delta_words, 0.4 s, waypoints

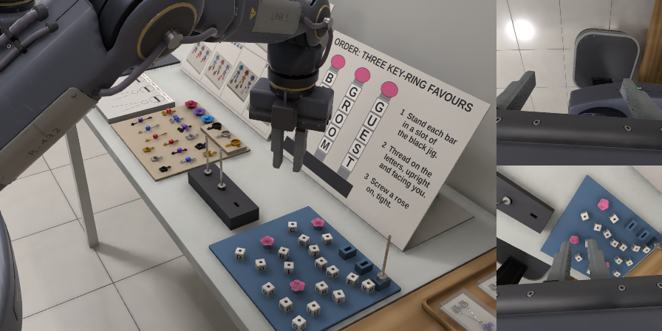R 62 467 707, -1 100 0, 94 1 -33, 20. L -341 385 802, 0 100 0, 42 0 -91, 110. Base. Camera 615, 0 56 83, 100 0 0

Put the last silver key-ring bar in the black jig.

R right 77 down 10 near 68 ccw 29 L right 0 tipaway 0 B500500500
